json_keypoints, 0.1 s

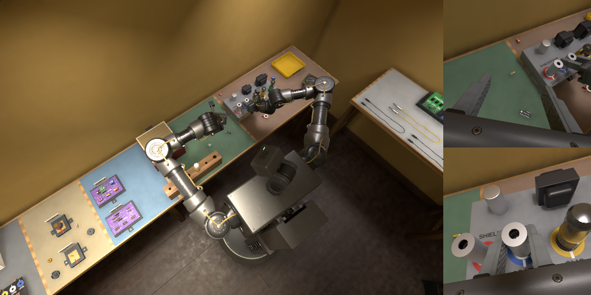R 603 -314 100, 79 3 -61, 4 -100 0, 27. L 556 -62 245, 61 -47 -64, -61 -79 0, 70. Base. Camera -26 308 1279, 35 -24 -91, -56 -83 1
{"right": {"points": [508.2, -318.2, 173.6, 602.1, -290.9, 100.3, 604.0, -337.9, 100.3]}, "left": {"points": [482.9, -5.2, 322.2, 528.1, -97.1, 245.2, 583.4, -26.1, 245.4]}, "base": [0.0, 0.0, 0.000]}

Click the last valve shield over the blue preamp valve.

{"right": {"points": [509.2, -318.5, 163.0, 602.8, -303.8, 88.7, 603.7, -325.2, 88.7]}, "left": {"points": [484.6, -6.0, 321.3, 529.7, -97.9, 244.1, 585.0, -26.8, 244.4]}}
